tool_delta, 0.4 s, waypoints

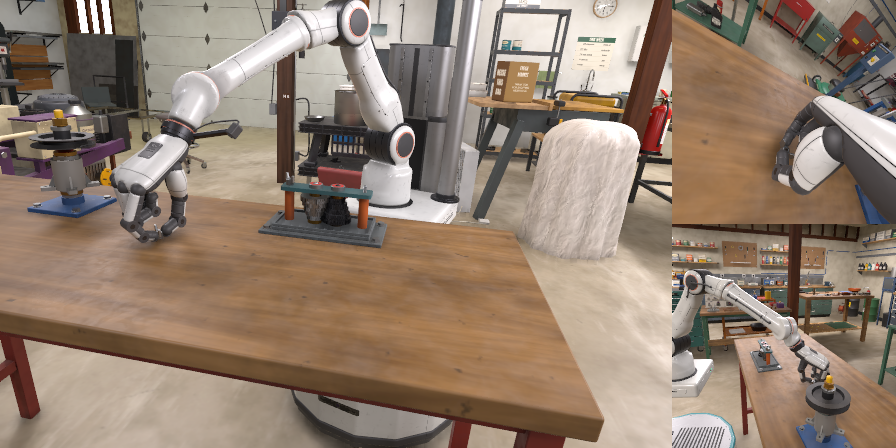R -322 332 766, 0 100 0, -52 0 -85, 1, tips 25 50 154, 26 81 157, 9 64 90, -14 60 80, -31 59 73. Base. Camera 334, 2 35 94, 100 -5 0

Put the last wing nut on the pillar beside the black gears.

R524479450500500483499t501504499i500495497m500499500r500500500l501500500 B500500500
